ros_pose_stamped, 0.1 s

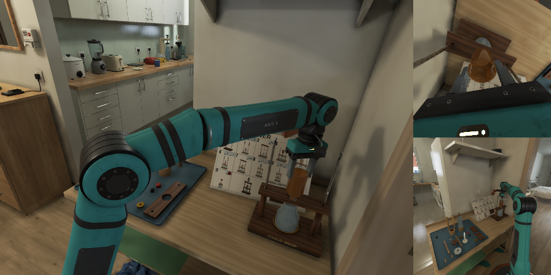R 387 -653 259, 0 0 -100, -17 98 0, 57. Base. Camera -217 -338 676, 90 -1 -44, 1 -100 4
pose: {position: {x: 0.3872, y: -0.6529, z: 0.2589}, orientation: {x: -0.087, y: 0.996, z: 0.000, w: 0.000}}
gripper: {position: 0.0573}
base: {forward: 0.0000, left: 0.0000, turn_left: 0.000}

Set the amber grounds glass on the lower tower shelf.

pose: {position: {x: 0.3879, y: -0.6531, z: 0.2533}, orientation: {x: -0.087, y: 0.996, z: 0.000, w: 0.000}}
gripper: {position: 0.0469}
base: {forward: 0.0000, left: 0.0001, turn_left: 0.000}
